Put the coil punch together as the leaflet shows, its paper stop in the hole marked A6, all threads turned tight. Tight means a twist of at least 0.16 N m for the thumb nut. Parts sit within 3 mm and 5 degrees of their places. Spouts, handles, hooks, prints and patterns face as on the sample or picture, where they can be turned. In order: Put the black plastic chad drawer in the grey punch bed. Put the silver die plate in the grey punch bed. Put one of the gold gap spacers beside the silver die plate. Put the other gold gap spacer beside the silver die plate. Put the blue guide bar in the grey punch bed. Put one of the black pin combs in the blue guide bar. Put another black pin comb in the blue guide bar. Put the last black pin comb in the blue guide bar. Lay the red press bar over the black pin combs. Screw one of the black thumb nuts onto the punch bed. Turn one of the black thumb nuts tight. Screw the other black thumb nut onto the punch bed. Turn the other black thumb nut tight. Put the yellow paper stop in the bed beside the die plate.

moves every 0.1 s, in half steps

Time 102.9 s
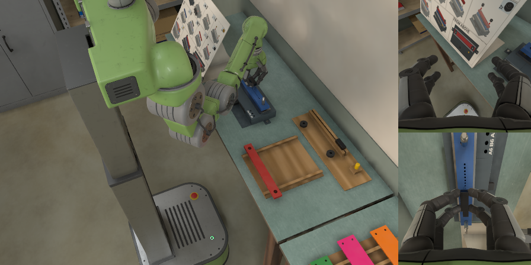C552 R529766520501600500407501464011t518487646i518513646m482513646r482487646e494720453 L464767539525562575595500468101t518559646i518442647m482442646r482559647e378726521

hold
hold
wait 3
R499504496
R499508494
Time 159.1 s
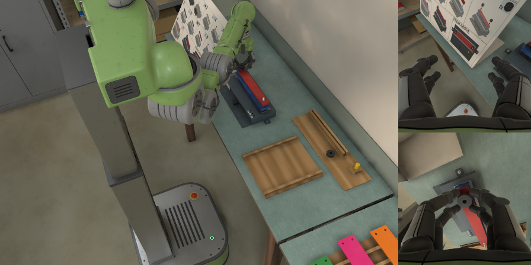C552 R520766543500600500600500503017t518483647i518517647m482516647r482484647e493704470 L464767539525562575595500468101t518559646i518442647m482442646r482559647e378724521

R498498498500508500500i500495500m500495500r500505500
R500498498500508500500t500505500i500495500m500495500r500505500
R500498498500506500500t500507497i500490496m500489496r500510496
R499498496500508500500t501515492i500478489m500477488r500521489
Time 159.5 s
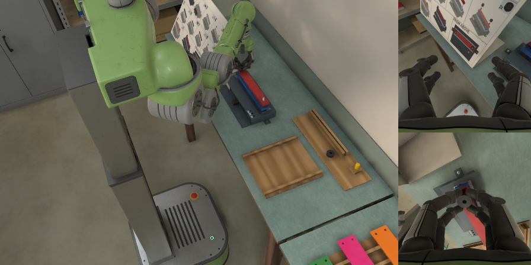C552 R520766543500600499600500498004t518489646i518509646m482510647r482490646e493704471 L464767539525562575595500468101t518559646i518442647m482442646r482559647e378724521

R499498496500510500500t500519490i500474485m500472484r500527485
R498498498502520500500t500515493i500480489m500478488r500521489
R498496498502532500500m500481490
R498494498500556500500t499509496i500484492m500483492r500517491
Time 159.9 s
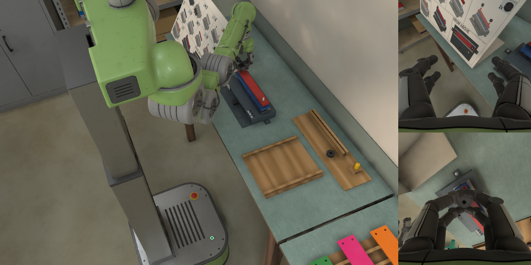C552 R520767543500600500599500484000t519496643i518504644m482504644r482494644e493705470 L464767539525562575595500468101t518559646i518442647m482442646r482559647e378724521

R498496498500578500500t499508497i500486493m500486493r500515493
R498496498500596498500t499506497i500488494m500488494r500513494
R498496498500604498500t499505498i500490496m500490495r500511495
R498496498500608500500t499503499i500493497m500493497r500509497
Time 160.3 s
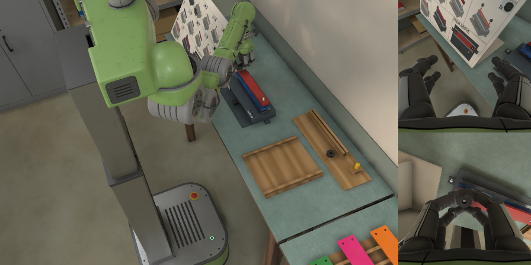C552 R520766543500600500562500422000t519495644i518505645m482505645r482494645e493707471 L464767539525562575595500468101t518559646i518442647m482442646r482559647e378724521

R498496498500608500500t499502500i500495498m500495498r500506498
R498498498500608500500t499501500i500496499m500496499r500505499
R498498498500608500500t499500500i500498499m500497499r500503499
R498498498500608500500i500499499m500498499r500502499
